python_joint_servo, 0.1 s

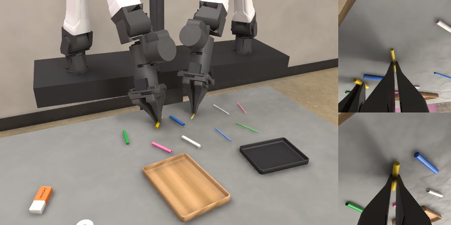R joints 28 15 129 14 99 58, 366 -127 15, 40 3 -92, 48 84 24, 7. L joints 49 26 116 6 96 10, 349 -15 14, 43 -33 -84, 60 80 0, 3. Camera 1084 -347 453, -82 29 -49, 33 95 1
right.servo_j([0.486, 0.258, 2.250, 0.252, 1.730, 1.018])
right.gripper.move(0.007)
left.servo_j([0.855, 0.448, 2.025, 0.105, 1.683, 0.174])
left.gripper.move(0.003)

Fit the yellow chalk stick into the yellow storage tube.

right.servo_j([0.489, 0.229, 2.249, 0.297, 1.729, 1.022])
right.gripper.move(0.005)
left.servo_j([0.854, 0.420, 2.010, 0.165, 1.674, 0.176])
